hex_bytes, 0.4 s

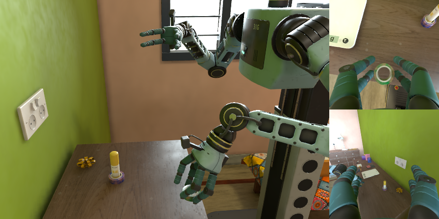R -17 122 913, -43 7 -90, -90 0 43, 112, tips 19 -66 131, 19 66 131, -19 66 131, -19 -66 131. L 54 437 518, -51 85 -12, -23 0 97, 37, tips 19 27 131, 19 -27 131, -19 -30 131, -19 30 132. Camera 504, 0 39 92, 100 1 0

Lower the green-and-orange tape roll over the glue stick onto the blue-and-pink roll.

7FE805804800800800000800800800800800800800800800800800800B90A997EB6EF7F69CAA808008008008008008008008237FD8007EA7F8
